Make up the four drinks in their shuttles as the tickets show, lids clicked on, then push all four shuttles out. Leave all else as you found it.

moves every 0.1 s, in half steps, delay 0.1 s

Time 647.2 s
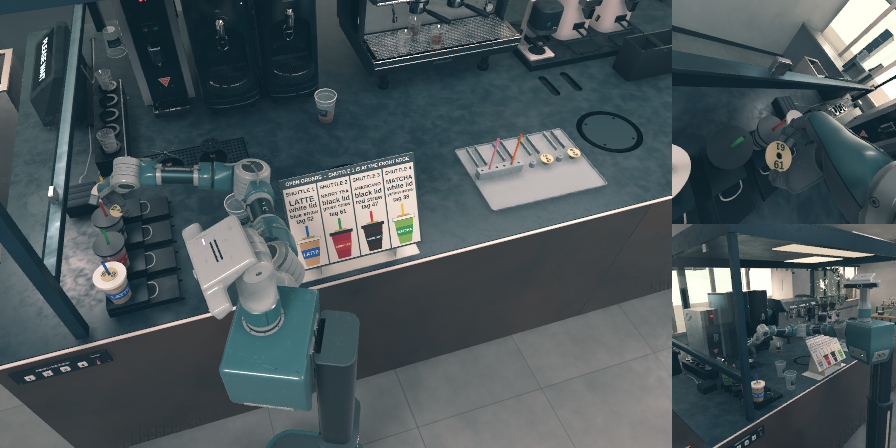C550 R333796512499600501419498558043t514517625i524574626m507574626r490541561l478540555e437759503

hold
R503498499
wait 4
R501498496
hold
R502498494
R501498496
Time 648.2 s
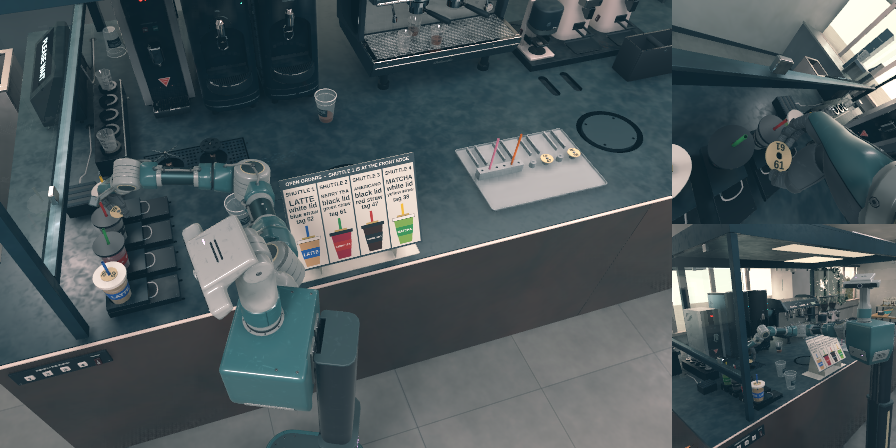C550 R333797512499600501419498558043t514517625i524574626m507574626r490541561l478540555e437759503

hold
hold
R487502483
R471506469
R459508460
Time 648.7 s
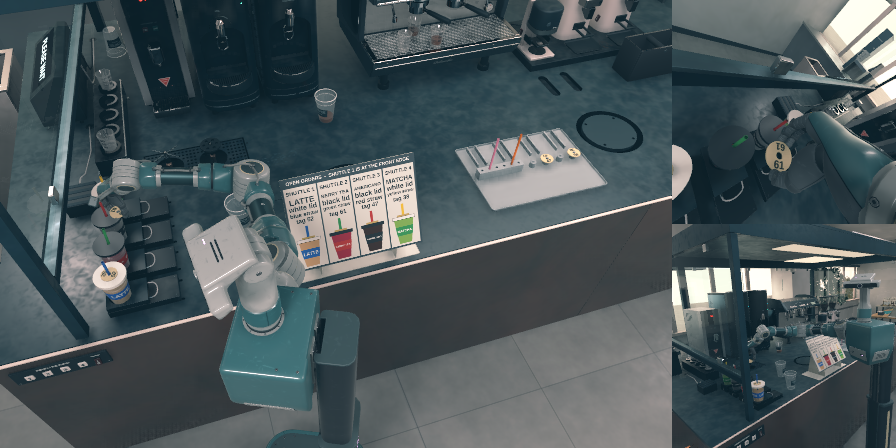C550 R332797511498600501419498558043t514517625i524574626m507574626r490541561l478540555e436759503

R457508460
R468514465501498503500
R479520476
R491520489
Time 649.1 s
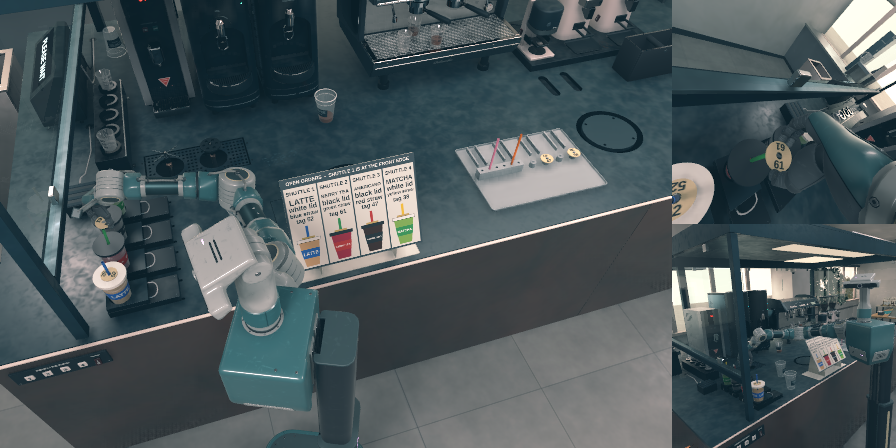C550 R323800503498600502418498558043t514517625i524574626m507574626r490541561l478540555e427762499

R499516496
R501510496
hold
hold
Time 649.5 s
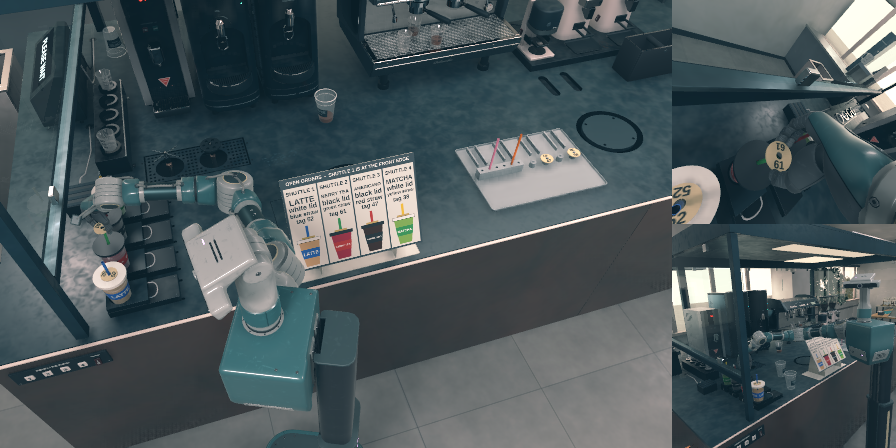C550 R322804502498600502418497558043t514517625i524574626m507574626r490541561l478540555e426764498

R503498497
hold
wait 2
R503502497
R503504497
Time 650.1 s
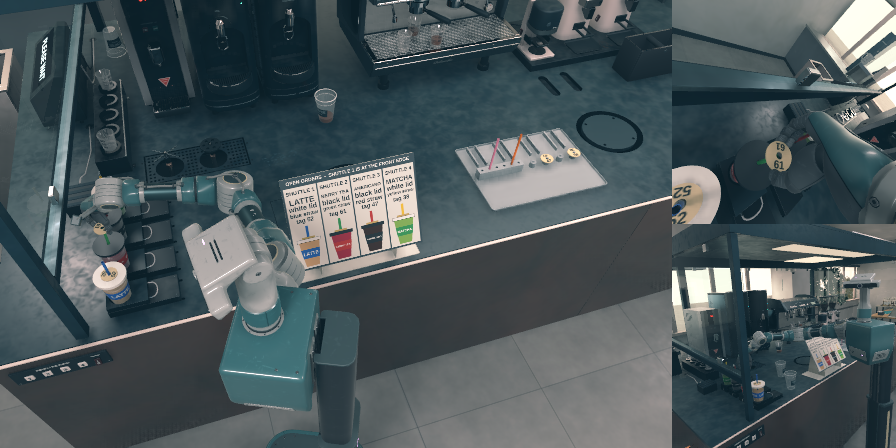C550 R322804502498600502418497557043t514517625i524574626m507574626r490541561l478540555e426764498

R503506499
R503506499
R503504497
hold
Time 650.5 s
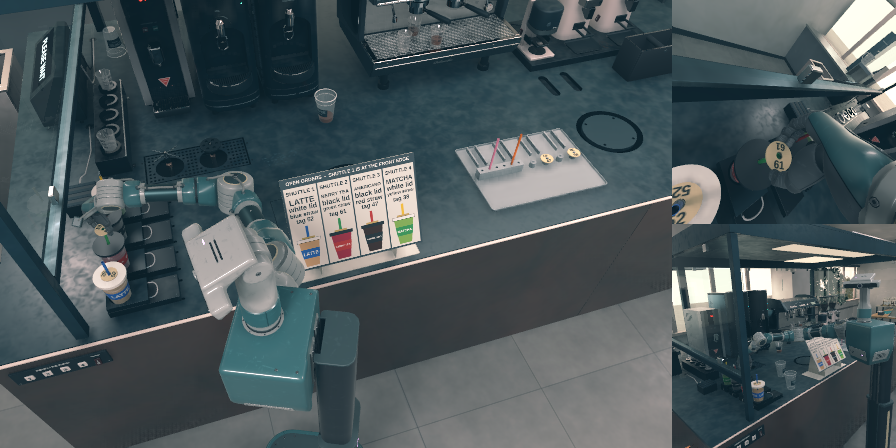C550 R322806502498600502418497557043t514517625i524574626m507574626r490541561l478540555e426764498

hold
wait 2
R501506496t501505499
R501516496
R500528494
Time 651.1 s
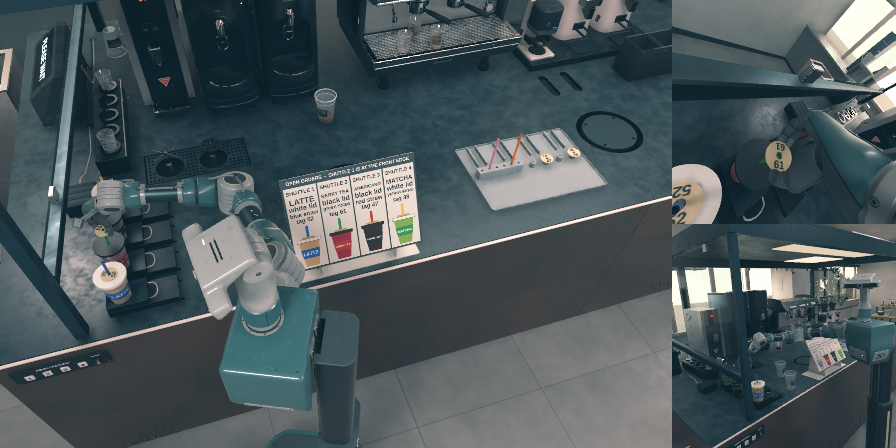C550 R322807502498600502418497557042t515517624i524574626m507574626r490541561l478540555e426765498

R499538491
R499542491e495508496
R500538494500502500500e495506496
R501528498e498512495
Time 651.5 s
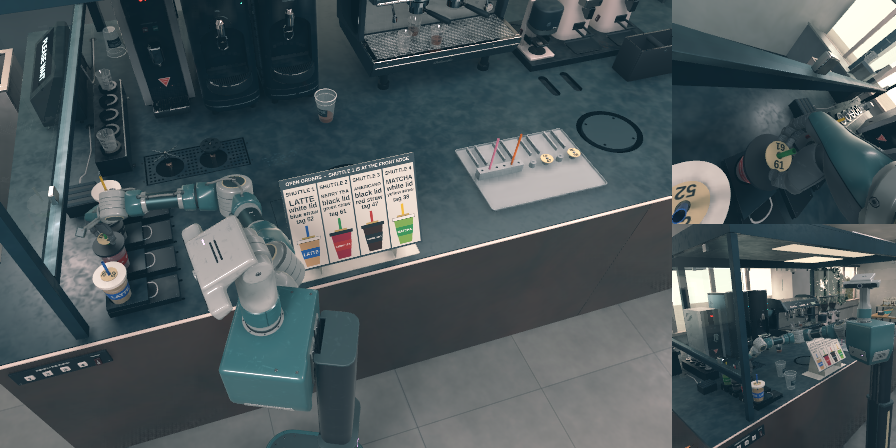C550 R321815500498600502418497558042t515517624i524574626m507574626r490541561l478540555e426767497

R503520497e501512496
R503510497e501506498
hold
hold
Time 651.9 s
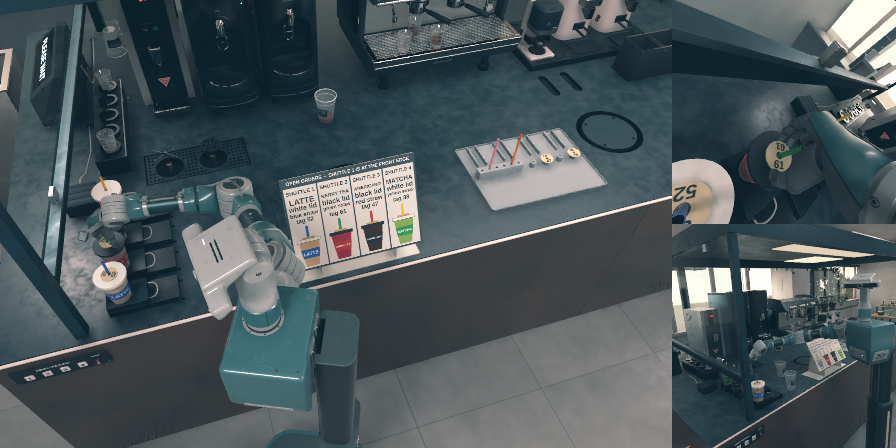C550 R321819500498600501419497558042t515517624i524575626m507574626r490541561l478540555e426768497

hold
hold
hold
hold
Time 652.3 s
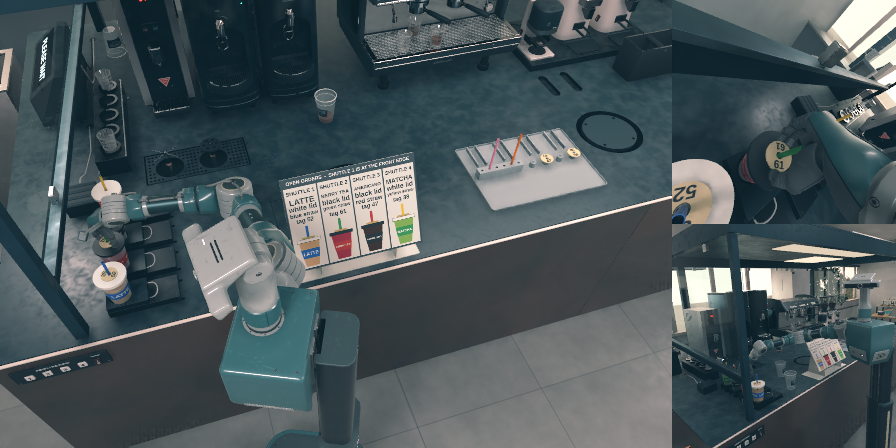C550 R321819500498600501419498558042t515517624i524575626m507574626r490541561l478540555e426768497

Rt500503500i500498500
R501498496t500501500i500499500m500499500
Rt500499500i500501500m500501500
R503496497t500498500i500502500m500502500
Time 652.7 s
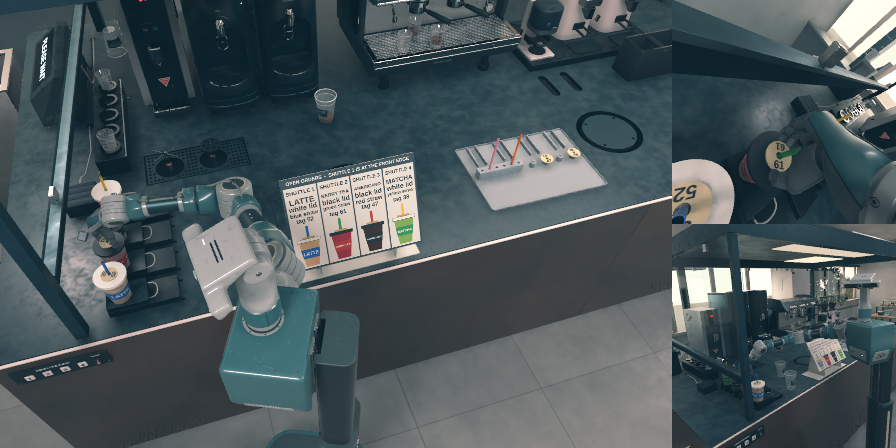C550 R321819500498600501419498558044t515516624i524575626m507574626r490541561l478540555e426768497

R503478497t500498500i500503500m500503500
R503454497t500497500i500503500m500503500
R503430497t500494500i500507500m500508500r500500502l500500501
R505418498t500496500r500499503l501499502
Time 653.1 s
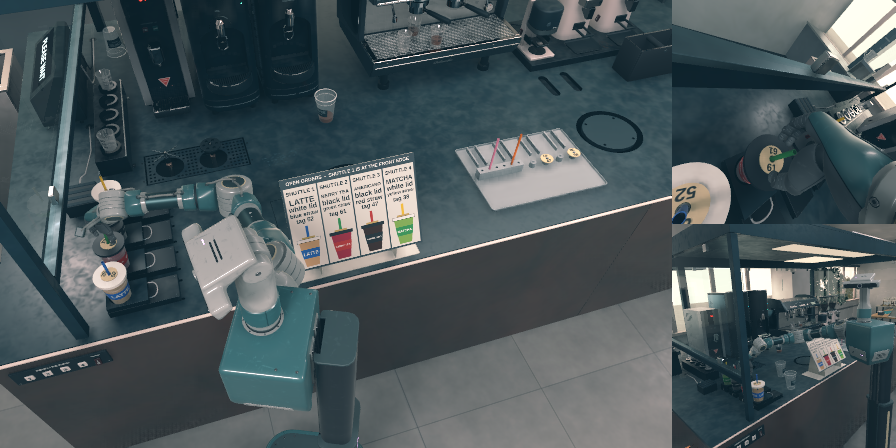C550 R321812500498600501419497558049t514514624i524578626m507577626r490541561l478540555e426767497

R516412501l501499503
R528414505499498497500r500499503
R535420508l500500502
R537424509499500497500e519470513
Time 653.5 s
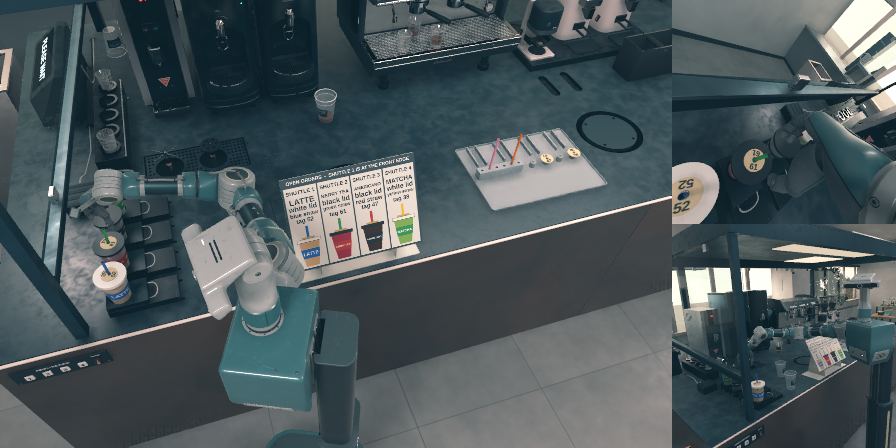C550 R326792502498600501418498558058t514510624i524583626m507583626r491540565l479539558e428760500

R532438505499500497500r499500501e516474510
R522456503499500497500e511484506
R511478500
hold
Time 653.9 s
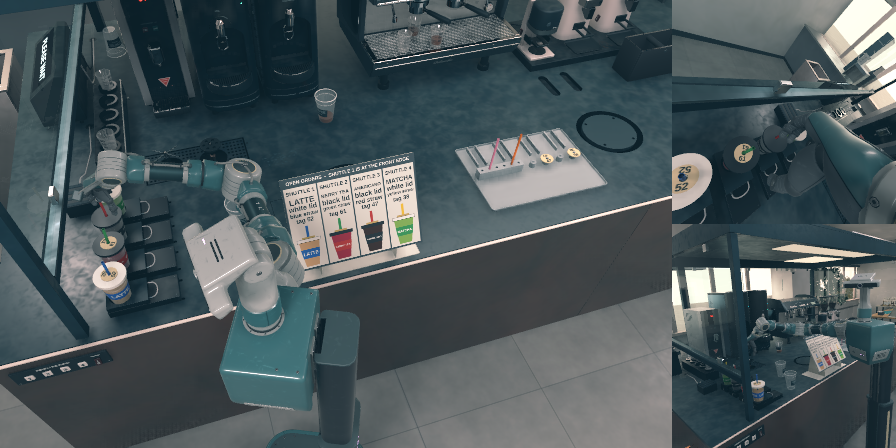C550 R331782503500600500418500558058t514510624i524583626m507583626r490540566l479540559e431756502

R503498497
R503498497
B499499500
B496496495
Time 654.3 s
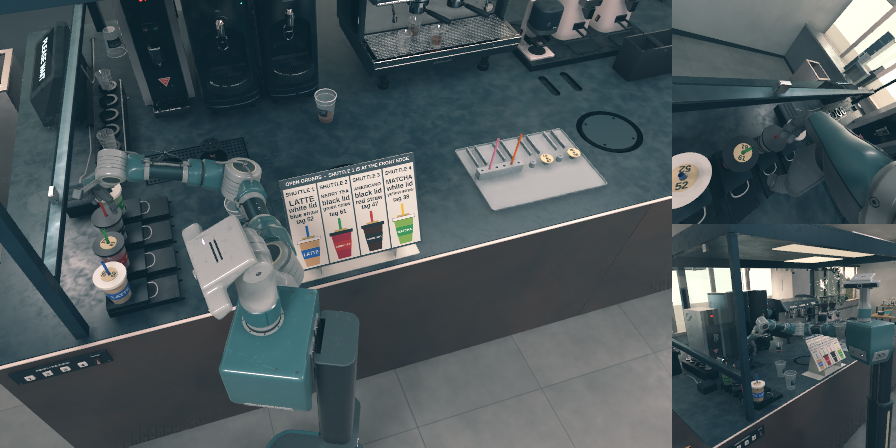C550 R331782503500600500418500558058t514510624i524583626m507583626r490540566l479540559e431756502

B489491487
B480484477
B471477469
B464472461
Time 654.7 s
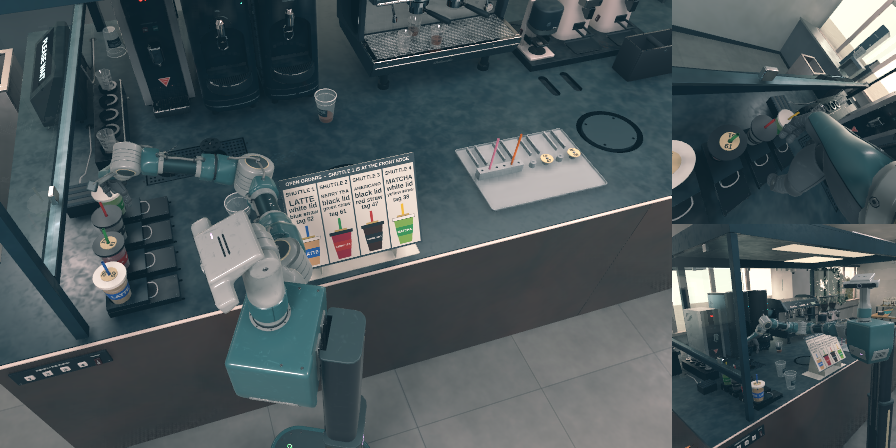C550 R342782514501600500421500562058t514510624i524583626m507583626r490540566l479540559e440756506

B459467454
B454464449
B450461445
B447460442
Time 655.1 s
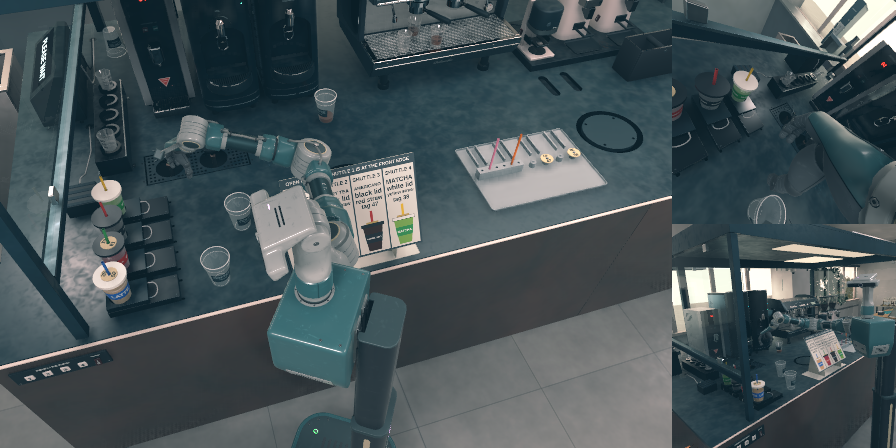C550 R391782547500600500432500574058t514510624i524583626m507583626r490540566l479540559e489756524

B447460441
B447460442
B449461444
B452463447
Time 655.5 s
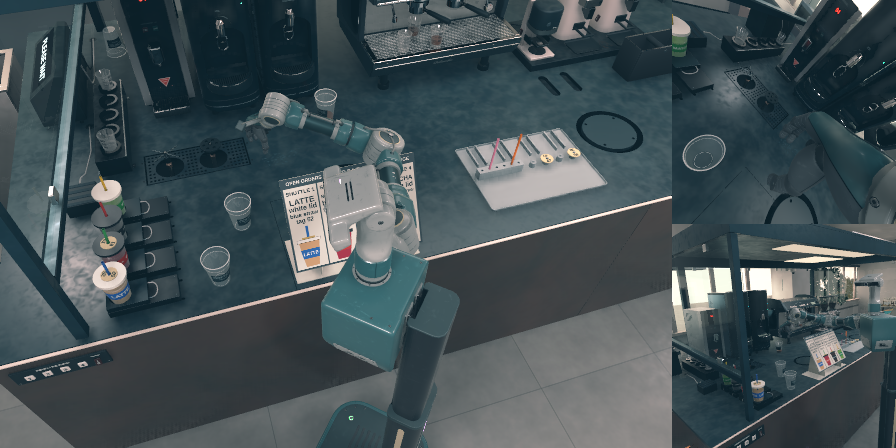C550 R440782570500600500445500583058t514510624i524583626m507583626r490540566l479540559e526756531

B456466451
B462470458
B469476466
B477481474
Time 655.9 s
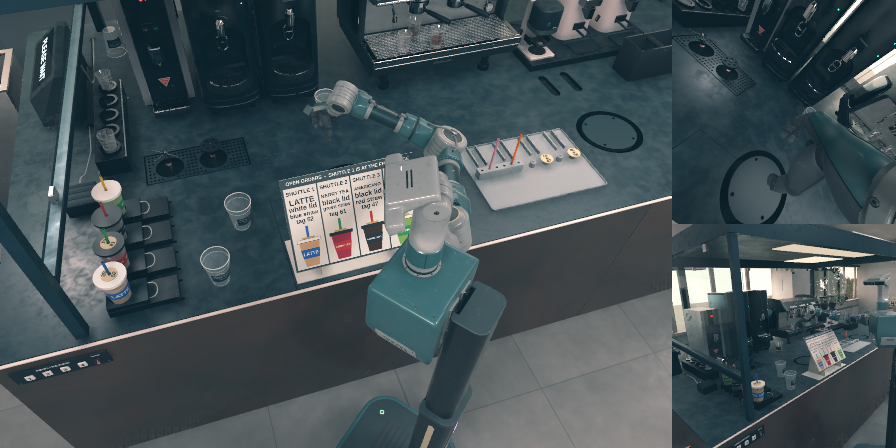C550 R487782584500600500457500590058t514510624i524583626m507583626r490540566l479540559e569756533

B485487482
B493494491
B498497497
B500495496
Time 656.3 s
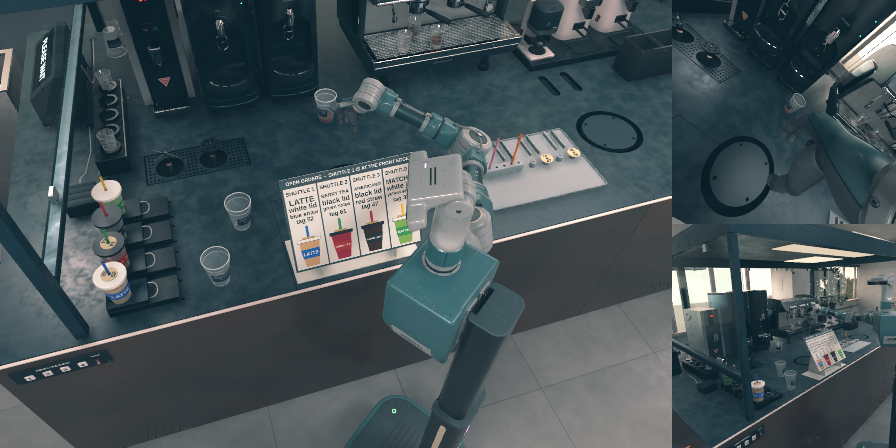C550 R503782587500600500461500592058t514510624i524583626m507583626r490540566l479540559e586756532

B498489491
B496483485
B495477480
B494473476
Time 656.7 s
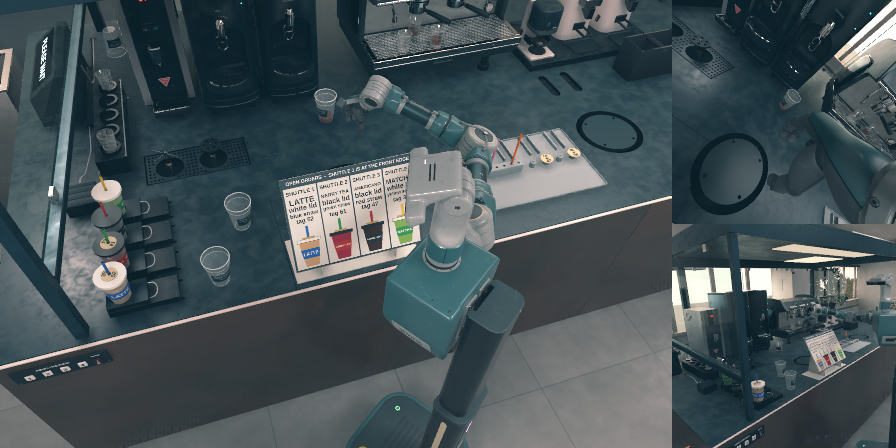C550 R515782593500600500465500594058t514510624i524583626m507583626r490540566l479540559e597756535

B493469473
B492465470
B492462467
B491459465
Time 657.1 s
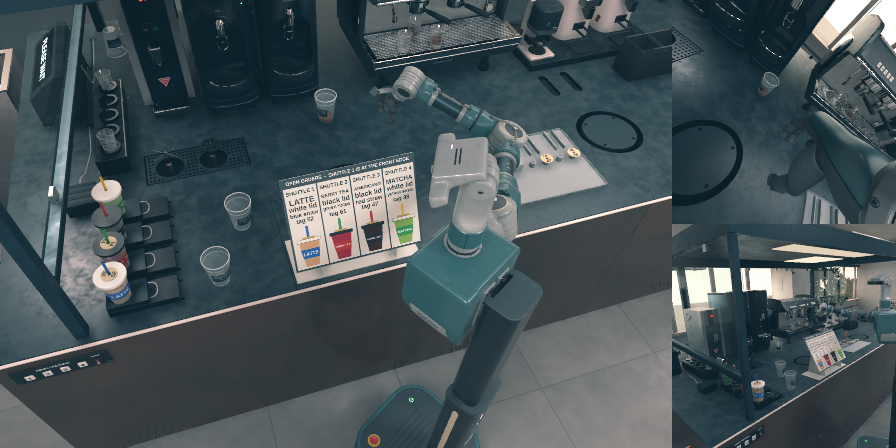C550 R543782605500600500473500596058t514510624i524583626m507583626r490540566l479540559e620756541

B490457462
B490455460
B489454459
B489453459
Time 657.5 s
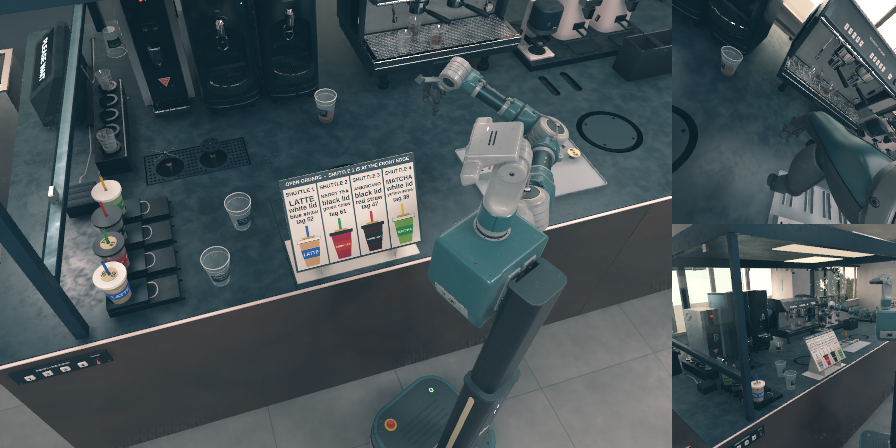C550 R583782618500600500485500599058t514510624i524583626m507583626r490540566l479540559e651756544

B489453459
B490454459
B490455460
B490457462
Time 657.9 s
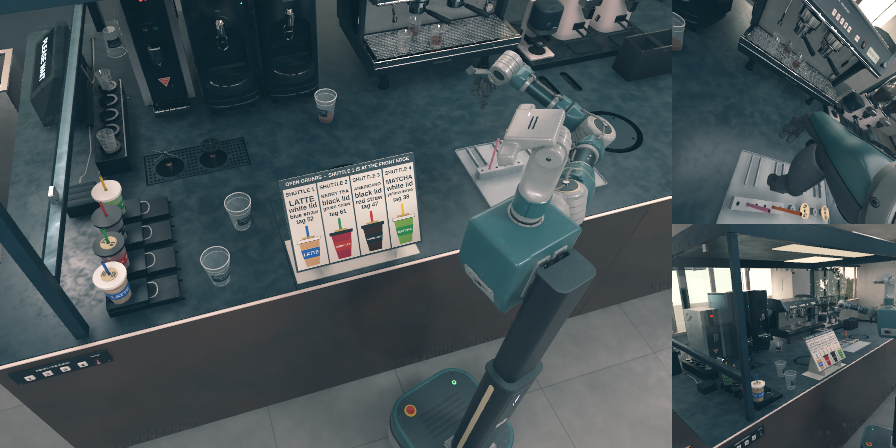C550 R620782625500600500496500600058t514510624i524583626m507583626r490540566l479540559e676756545

B490459464
B491462467
B492465469
B493469473
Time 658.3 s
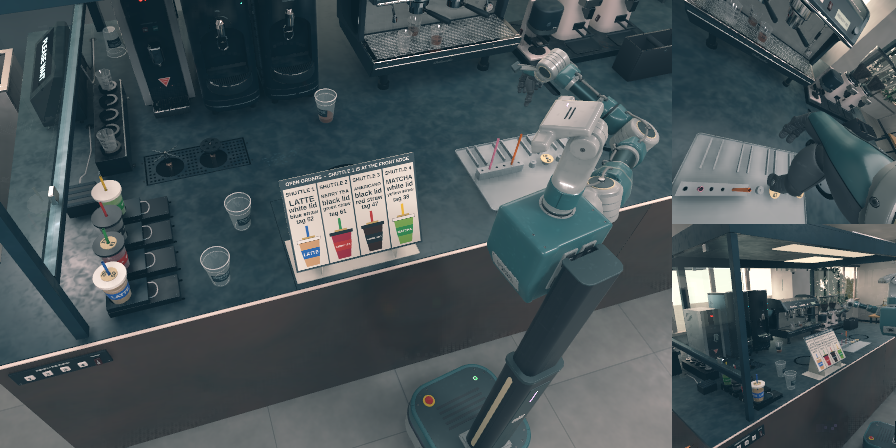C550 R657782628500600500507500600058t514510624i524583626m507583626r490540566l479540559e705756542

B495473476
B496478481
B497482485
B497487490
